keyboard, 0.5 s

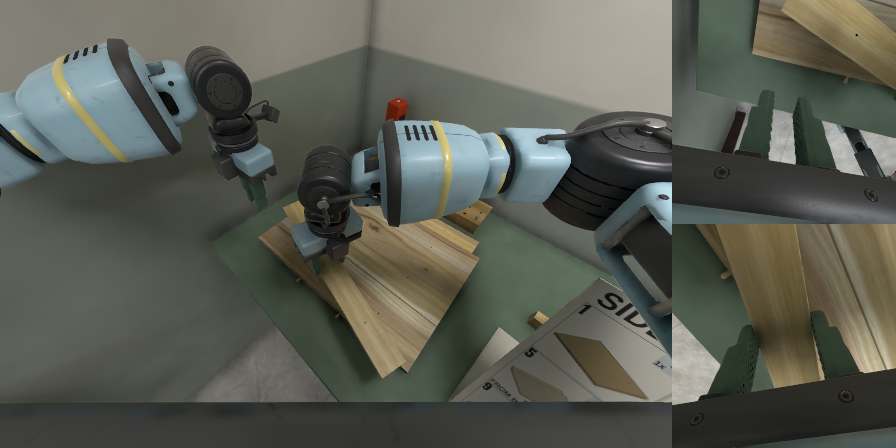R -15 422 254, -1 100 0, 87 1 50, 45. L -156 336 349, 0 100 0, 74 0 -67, 18. Base. Head 0 50. Camera 517, 0 77 64, 100 0 0

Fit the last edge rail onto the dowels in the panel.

R> a55 f28 s52 k1 q15 j1 x10
